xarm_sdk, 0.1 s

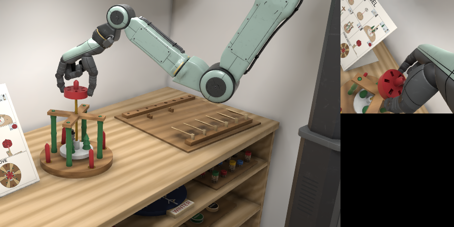R 587 322 243, 1 2 -100, 78 63 2, 43, tips 19 14 149, 19 97 150, 8 54 75, -14 52 67. Base. Camera -594 1101 726, 66 -66 -36, -69 -72 7
arm.set_servo_cartesian([586.6, 321.9, 242.8, 178.9, -0.7, 129.1])
arm.set_gripper_position(318)
arm.move_thumb(19.4, 13.5, 148.6)
arm.move_index(18.9, 97.1, 149.8)
arm.move_middle(8.2, 54.3, 75.3)
arm.move_ring(-13.5, 51.8, 66.9)
base.move(0.0, 0.0, 0.0)

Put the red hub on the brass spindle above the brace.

arm.set_servo_cartesian([585.6, 320.9, 236.7, 179.2, -0.7, 129.1])
arm.set_gripper_position(210)
arm.move_thumb(21.7, 41.2, 144.5)
arm.move_index(22.2, 70.0, 145.9)
arm.move_middle(8.2, 54.3, 75.2)
arm.move_ring(-13.5, 51.8, 66.8)
base.move(-0.1, 0.0, 0.0)
